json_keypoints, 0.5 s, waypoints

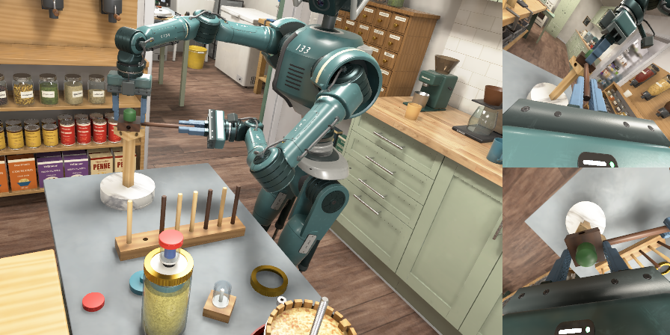R 581 13 1064, -1 0 -100, -99 16 1, 59. L 434 30 1045, 99 -12 -1, -10 -86 50, 11. Base. Camera 637 1122 1518, -33 -82 -46, -94 29 16
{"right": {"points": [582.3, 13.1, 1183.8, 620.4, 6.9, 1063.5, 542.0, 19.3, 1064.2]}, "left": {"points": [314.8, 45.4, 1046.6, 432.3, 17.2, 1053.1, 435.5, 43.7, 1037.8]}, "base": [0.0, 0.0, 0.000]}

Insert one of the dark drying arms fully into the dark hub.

{"right": {"points": [581.7, 12.9, 1186.8, 614.7, 7.7, 1066.4, 546.2, 18.6, 1067.1]}, "left": {"points": [323.5, 44.9, 1046.9, 441.5, 21.2, 1050.9, 443.7, 38.8, 1040.7]}, "base": [-0.1, -0.1, 0.000]}
